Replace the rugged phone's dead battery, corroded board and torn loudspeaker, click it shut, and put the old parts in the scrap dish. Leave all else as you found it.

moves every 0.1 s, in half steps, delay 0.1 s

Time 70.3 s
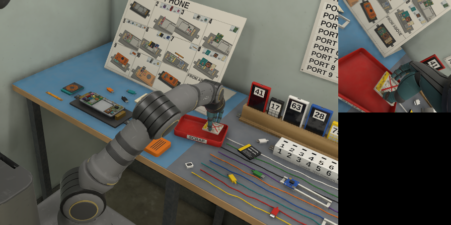C534 R549688511502600500546499589041t512513605i518565606m504568605e500621422

hold
hold
R502510499
R503520500
R503530500
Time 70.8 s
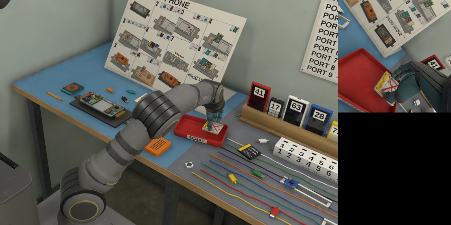C534 R549689512503600500546499589041t512513605i518565606m504568605e501621422

R502532499
R502528499
R500522500
hold
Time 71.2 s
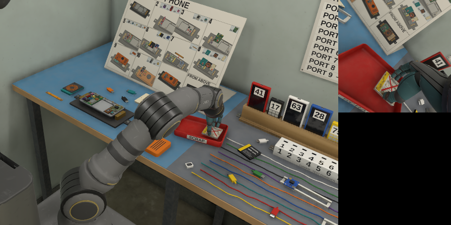C534 R549694512502600500546499589041t512513605i518565606m504568605e502622423

hold
hold
hold
Rt501512498i499492498
Rt501504499i500498499m499499499
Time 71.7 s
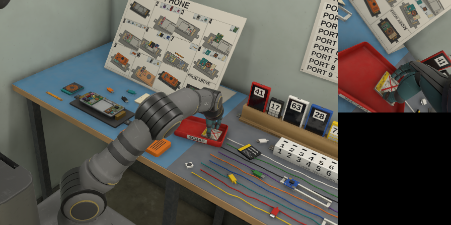C534 R549695512502600500546499589041t512513605i518565606m504567605e502622423

Rt501496500i500505500m499504500
Rt501494500i500508500m500505500
Rt501493500i500508500m500505500
Ri500504500
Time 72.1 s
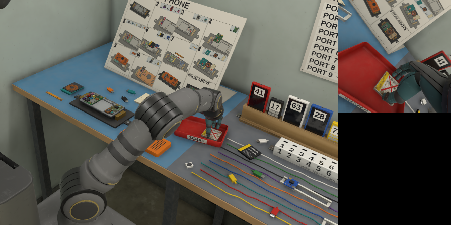C534 R549695512503600500546499589051t513508604i518572605m503572605e502622423

Rt500498500m500501500
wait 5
R502494499
R502482499e501498492
R505466496500502500500e498494488
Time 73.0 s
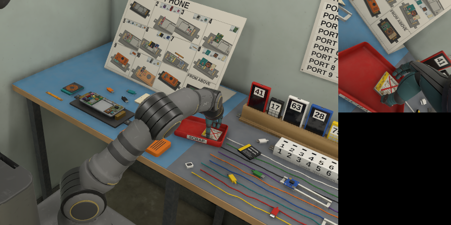C534 R549694512502600500546499589054t513506604i518573605m503573605e502622423

R511450491500506500500
R526448481500512500500
R547456469500520500500
R570472453500530500500
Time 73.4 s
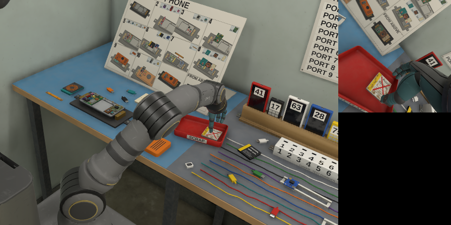C534 R553687509503600500552499586054t513506604i518573605m503573605e501620421

R589486441500538500500
R598498433500542500500
R598504433499542498500
R584518442499536498500
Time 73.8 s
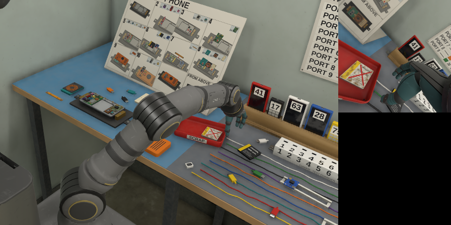C534 R571685497502600499572499569054t513506604i518573605m503573605e501621420

R564536455499528498500
R543546470499518498500
R523546484
R509534492500504500500
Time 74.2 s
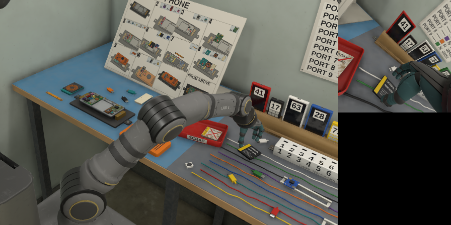C534 R578692492503600498579499562054t513506604i518573605m503573605e504624422

R503520497500502500500
hold
hold
hold
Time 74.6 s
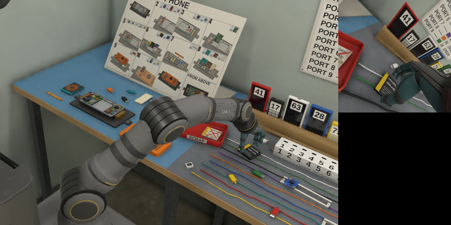C534 R578694492503600498579499561054t513506604i518573605m503573605e504624422

R504506499t500503500i500498500m500497500
R509512498i500499500m500499500
R509516498t500507500i500496500m500498500
R504514499t500502500m500497500
Rt500504500m500498500
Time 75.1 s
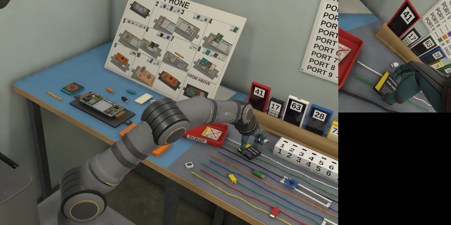C534 R579697491503600498579499561047t513511604i518570605m503570605e505625422

R500504500t500499500m500498500
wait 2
R500504500t500504500i500495500m500495500
hold
Rt500505500i500495500m500495500
Ri500495500m500500499
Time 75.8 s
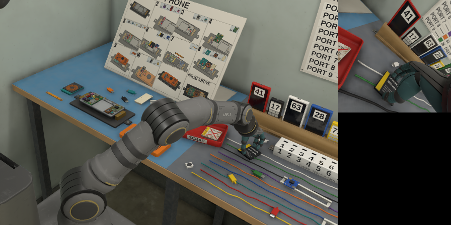C534 R580697492503600499579499561042t513512604i518566606m503567606e505625423

R500506500t500504500i500494500
Rt500502500i500498500m500498500
Rt500507499i500495499m500497500
Rt501512498i500492498m500495499
Rt501514498i500491498
Rm500496500
R500506500500500500500
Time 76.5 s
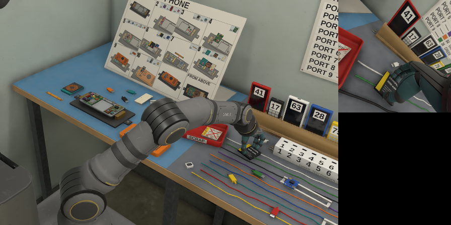C534 R579697491503600499579499561039t512513604i518566605m503563604e505626423

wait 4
R500504500
R500498500
R500490500
R502484499
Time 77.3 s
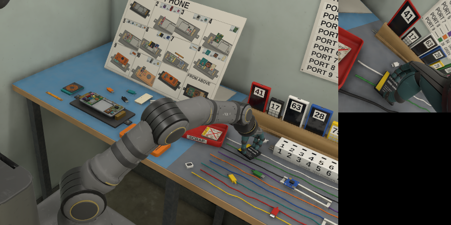C534 R579697491503600498579499561038t512513604i518566605m503562604e505625423

R502478499
hold
R500490500
hold
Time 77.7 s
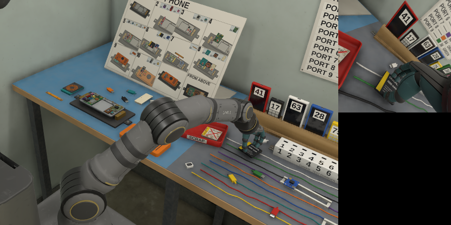C534 R579694491503600499579499561038t511514604i519566605m503562605e505625422

hold
hold
R500486500
R498472501
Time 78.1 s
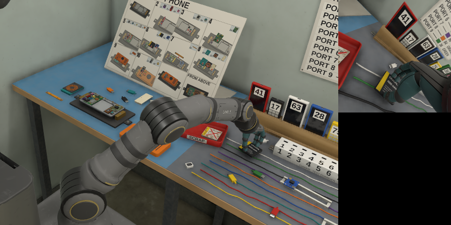C534 R579693491503600499579499561038t511514604i519566605m503562605e505624422

R491450505e490488490
R481436508e483482488
R460432514500498500500
R438438522500496500500
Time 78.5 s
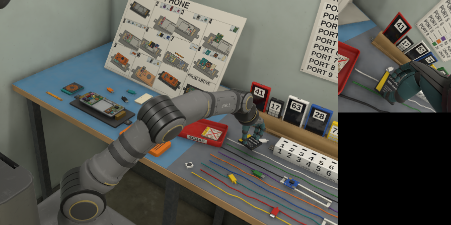C534 R576684493503600499579498561038t511514604i519566605m503562605e502621420

R413458532498494501500
R393474540500492500500
R380488543500492500500
R373496544500492500500
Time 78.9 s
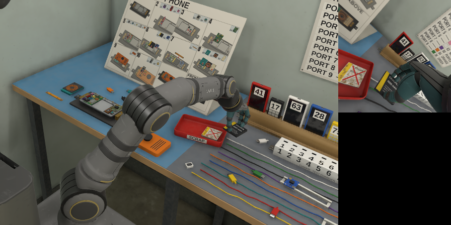C534 R560678499504600499577498564038t511514604i519566605m503562605e492615420

R370498546498492501500
R371500548500490503500
R371500548500490503500
R370500546501490502500
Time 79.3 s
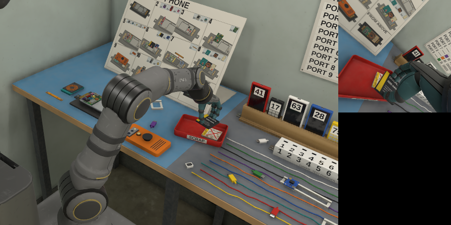C534 R537678507503600499573498568038t511514604i519566605m503562605e482610422

R370498546500492500500
R370498546500492500500
R373500547498492501500
R371500548500492503500
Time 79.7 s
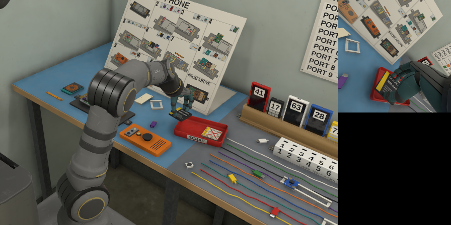C534 R515678515503600499570498572038t511514604i519566605m503562605e475608423

R371500548501492502500
R372500545500492500500e492504522
R372500545500490500500
R373498547501490502500
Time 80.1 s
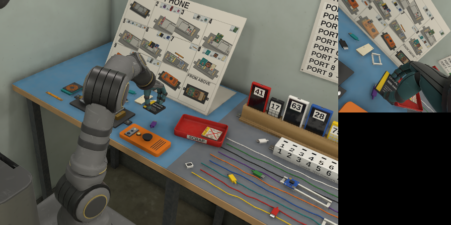C534 R492678523503600499566498575038t511514604i519566605m503562605e472609427

R371498548501490502500
R371498548501492502500
R373500547500492500500
R378500543500492500500
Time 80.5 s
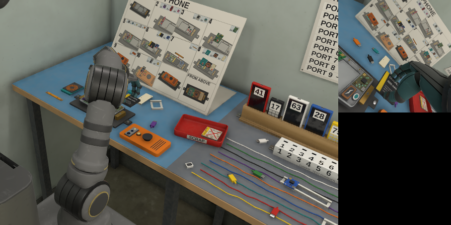C534 R470678531503600500562498578037t511514604i519566605m503562605e471612435

R391504537501492502500
R407508532501494502500
R432522524
R454536517500496500500
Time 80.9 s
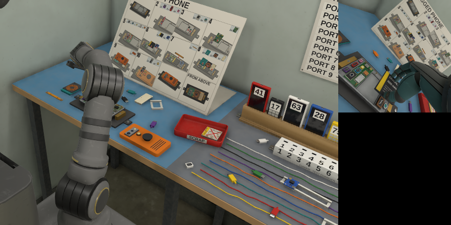C534 R453680537503600500559499581037t511514604i519566605m503562605e467616443

R476542509
R491536505
R497522500
R502510499
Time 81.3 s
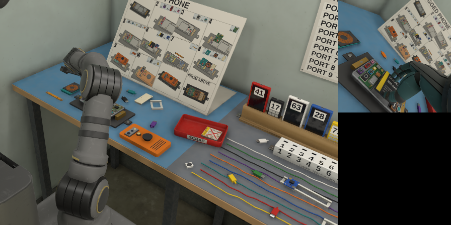C534 R449686539503600500558499581037t511514604i519566605m503562605e466618447

hold
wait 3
R504498499
hold
R504498499
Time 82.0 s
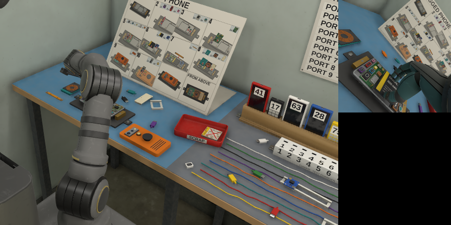C534 R450687539503600500558498581037t511514604i519566605m503562605e466618446

hold
hold
R504500499499506498500
R506504498499512496500
R506508498
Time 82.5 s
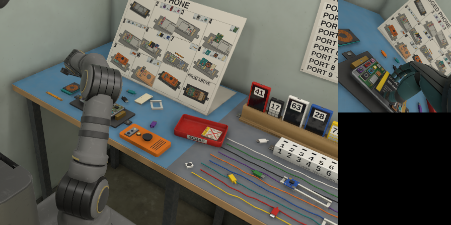C534 R450687539504600499560498580037t511514604i519566605m503562605e466619447

R503510497
R503510497500502500500
R502510499
R502510499
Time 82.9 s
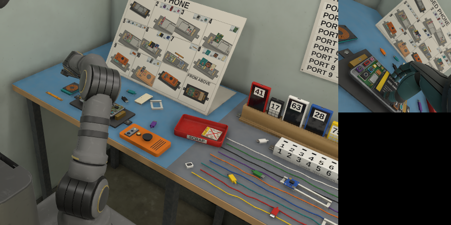C534 R451689538505600499562498578037t511514604i519566605m503562605e465619448

R502510499
hold
hold
R503500500
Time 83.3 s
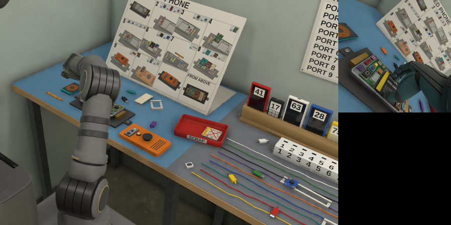C534 R451690538505600499562498578037t511514604i519566605m503562605e465620448

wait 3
Rt502510499i499491499m500501500
Rt502503500i499497500m500505501
Rt502495500i499504500m500509501
Rt501492500i499507500m500509501
Rt501491500m500506500
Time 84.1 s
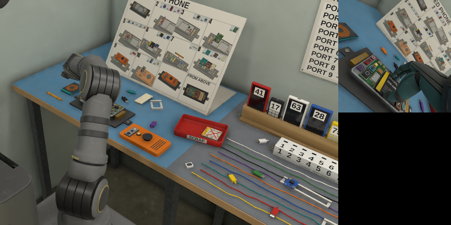C534 R451690538505600499562498578043t512512605i518567605m503568606e465620448

Rt500495500
hold
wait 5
R502494499
R502486499
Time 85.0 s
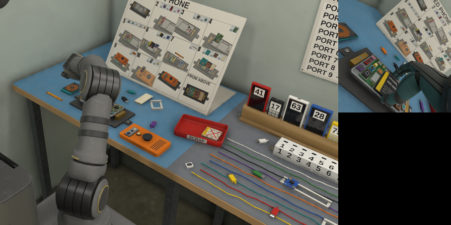C534 R451690538505600499562498578054t513506605i517573605m503573605e465620448

R502478499
R502474499
R502478499
hold
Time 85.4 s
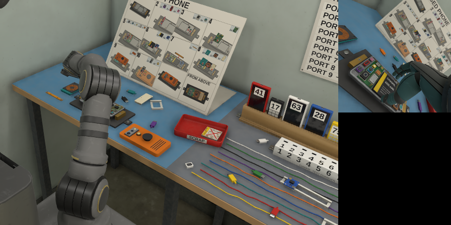C534 R451687538504600499562498578054t513506605i517573605m503573605e465619447

hold
hold
hold
Ri500501500m500499500
Rt500496500i499505500m500490497
